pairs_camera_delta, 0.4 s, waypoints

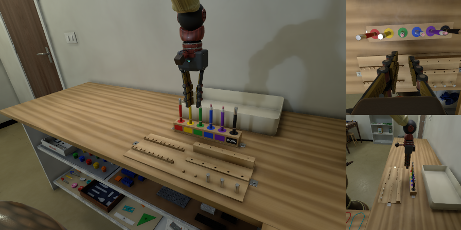R 77 -50 702, 8 89 45, 85 18 -50, 22. Base. Camera 436, -7 -90 -44

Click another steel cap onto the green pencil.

position x=+19 y=+121 z=-111 rotation rx=-0.3 ry=-0.1 rz=+0.3 | base forward=+0 left=+0 turn_left=+0.0
